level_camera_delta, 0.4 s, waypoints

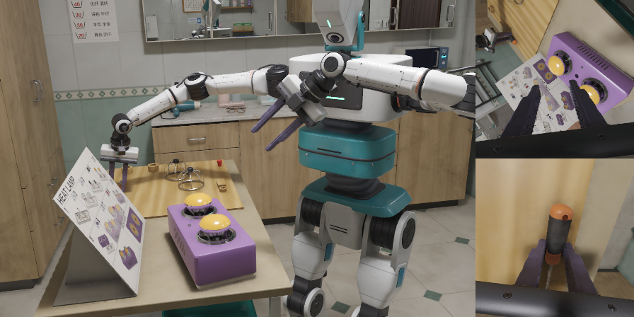R -473 595 1568, -21 97 12, -97 -19 -15, 31. L 55 300 1119, -65 70 28, 57 70 -43, 50. Base. Camera 625, -1 30 95, 100 4 0

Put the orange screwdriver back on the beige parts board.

R500500500499499500515 L500500499500500500500
